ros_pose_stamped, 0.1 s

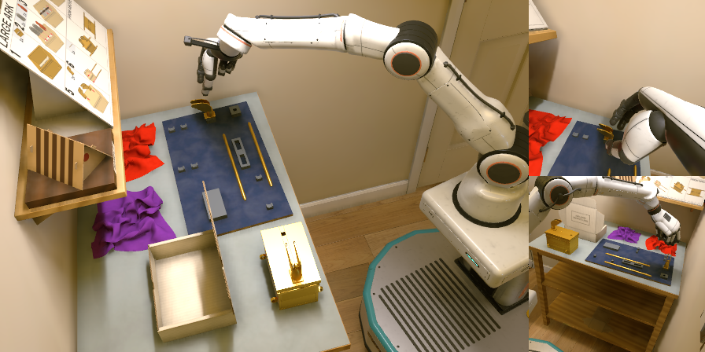R 572 -655 196, 34 -9 -94, -33 -94 -3, 32, tips 21 40 177, 34 93 178, 9 93 178, -14 57 94, -30 55 85. Camera 885 507 1136, -25 -61 -76, -89 44 -6
pose: {position: {x: 0.5719, y: -0.6553, z: 0.1960}, orientation: {x: 0.969, y: -0.169, z: 0.178, w: 0.016}}
gripper: {position: 0.0318}
thumb: {thumb_x: 0.0210, thumb_y: 0.0399, thumb_z: 0.1767}
index: {index_x: 0.0338, index_y: 0.0928, index_z: 0.1779}
middle: {middle_x: 0.0090, middle_y: 0.0931, middle_z: 0.1775}
ring: {ring_x: -0.0142, ring_y: 0.0573, ring_z: 0.0936}
little: {little_x: -0.0301, little_y: 0.0551, little_z: 0.0848}

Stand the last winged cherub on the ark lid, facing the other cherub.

pose: {position: {x: 0.5701, y: -0.6872, z: 0.1706}, orientation: {x: 0.973, y: -0.133, z: 0.188, w: 0.019}}
thumb: {thumb_x: 0.0212, thumb_y: 0.0394, thumb_z: 0.1768}
ring: {ring_x: -0.0143, ring_y: 0.0573, ring_z: 0.0929}
little: {little_x: -0.0297, little_y: 0.0550, little_z: 0.0849}
